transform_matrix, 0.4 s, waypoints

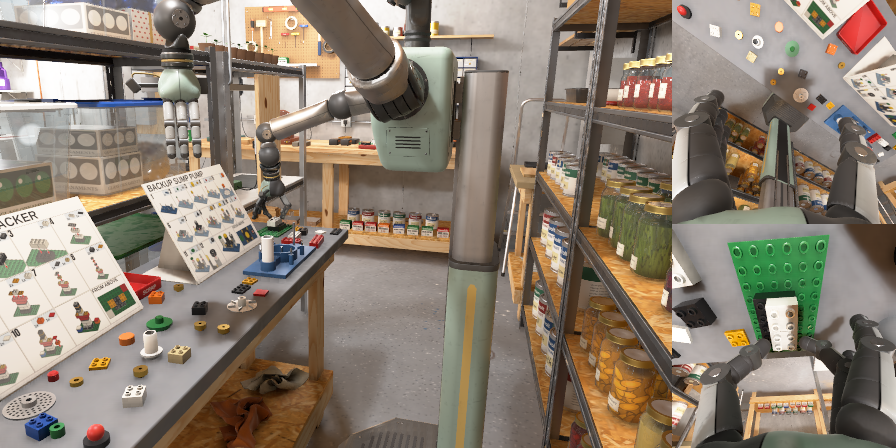R 600 -425 59, -1 -21 -98, 100 -2 0, 33, tips 0 -25 144, 23 79 145, 0 25 146, -23 79 145. L 464 387 398, 0 -1 -100, 54 -84 0, 126, tips 0 76 145, 23 -74 147, 0 -74 147, -23 -74 147. Base. Camera -94 1280 502, 25 -93 -25, -96 -26 1
right matrix: 0.015 1.000 -0.005 0.600 0.977 -0.016 -0.212 -0.425 -0.212 -0.002 -0.977 0.059; gripper: 0.033; thumb: 0.000 -0.025 0.144; index: 0.023 0.079 0.145; middle: 0.000 0.025 0.146; ring: -0.023 0.079 0.145
left matrix: 0.840 0.542 -0.002 0.464 0.542 -0.840 -0.006 0.387 -0.005 0.004 -1.000 0.398; gripper: 0.126; thumb: 0.000 0.076 0.145; index: 0.023 -0.074 0.147; middle: 0.000 -0.074 0.147; ring: -0.023 -0.074 0.147
base: 0.000 0.000 0.000

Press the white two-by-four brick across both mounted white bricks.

right matrix: 0.002 1.000 0.000 0.581 0.984 -0.002 -0.177 -0.408 -0.177 0.000 -0.984 0.085; gripper: 0.045; thumb: 0.000 -0.033 0.145; index: 0.023 0.101 0.130; middle: 0.000 0.031 0.147; ring: -0.023 0.100 0.131
left matrix: 0.840 0.542 -0.002 0.464 0.542 -0.840 -0.005 0.387 -0.004 0.003 -1.000 0.398
